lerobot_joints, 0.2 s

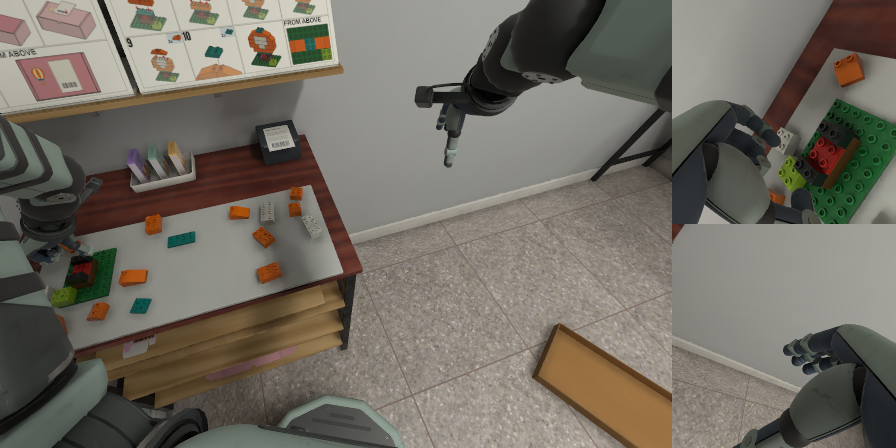R joints 154 14 41 96 46 -22 -11, 549 -116 1104, 0 0 -100, 100 0 0, 81, tips 13 -10 103, 18 89 104, 3 90 105, -11 90 102. L joints 144 23 -31 107 32 -13 53, 349 578 904, 0 -1 -100, 23 -97 1, 28, tips 13 -12 90, 13 -67 91, 5 -37 57, -8 -34 52. Torso joints 673. Base. Camera 128 12 1398, 60 8 -79, 14 -99 0
{"right_j1.pos": 153.6, "right_j2.pos": 14.1, "right_j3.pos": 41.4, "right_j4.pos": 95.7, "right_j5.pos": 46.5, "right_j6.pos": -21.8, "right_j7.pos": -11.1, "right_grip.pos": 100, "right_thumb_x.pos": 12.5, "right_thumb_y.pos": -10.3, "right_thumb_z.pos": 103.3, "right_index_x.pos": 17.8, "right_index_y.pos": 89.0, "right_index_z.pos": 104.3, "right_middle_x.pos": 3.3, "right_middle_y.pos": 89.6, "right_middle_z.pos": 105.3, "right_ring_x.pos": -10.6, "right_ring_y.pos": 89.9, "right_ring_z.pos": 102.2, "left_j1.pos": 144.3, "left_j2.pos": 22.9, "left_j3.pos": -30.6, "left_j4.pos": 106.7, "left_j5.pos": 32.4, "left_j6.pos": -12.9, "left_j7.pos": 53.2, "left_grip.pos": 35, "left_thumb_x.pos": 12.5, "left_thumb_y.pos": -11.8, "left_thumb_z.pos": 90.3, "left_index_x.pos": 13.0, "left_index_y.pos": -67.4, "left_index_z.pos": 91.3, "left_middle_x.pos": 5.3, "left_middle_y.pos": -37.2, "left_middle_z.pos": 57.4, "left_ring_x.pos": -8.2, "left_ring_y.pos": -33.7, "left_ring_z.pos": 52.1, "t1.pos": 672.7, "forward.pos": 0.0, "left.pos": 0.0, "turn_left.pos": 0.0}

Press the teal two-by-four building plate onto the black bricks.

{"right_j1.pos": 153.5, "right_j2.pos": 13.9, "right_j3.pos": 41.4, "right_j4.pos": 95.5, "right_j5.pos": 46.5, "right_j6.pos": -21.9, "right_j7.pos": -11.0, "right_grip.pos": 100, "right_thumb_x.pos": 12.5, "right_thumb_y.pos": -10.3, "right_thumb_z.pos": 103.3, "right_index_x.pos": 17.8, "right_index_y.pos": 89.0, "right_index_z.pos": 104.3, "right_middle_x.pos": 3.3, "right_middle_y.pos": 89.6, "right_middle_z.pos": 105.3, "right_ring_x.pos": -10.6, "right_ring_y.pos": 89.9, "right_ring_z.pos": 102.2, "left_j1.pos": 148.0, "left_j2.pos": 20.0, "left_j3.pos": -30.2, "left_j4.pos": 111.3, "left_j5.pos": 27.9, "left_j6.pos": -7.1, "left_j7.pos": 43.7, "left_grip.pos": 35, "left_thumb_x.pos": 13.1, "left_thumb_y.pos": -11.6, "left_thumb_z.pos": 90.3, "left_index_x.pos": 12.9, "left_index_y.pos": -67.8, "left_index_z.pos": 91.3, "left_middle_x.pos": 5.3, "left_middle_y.pos": -37.0, "left_middle_z.pos": 60.9, "left_ring_x.pos": -8.3, "left_ring_y.pos": -33.9, "left_ring_z.pos": 55.3, "t1.pos": 672.6, "forward.pos": 0.0, "left.pos": 0.0, "turn_left.pos": 0.0}
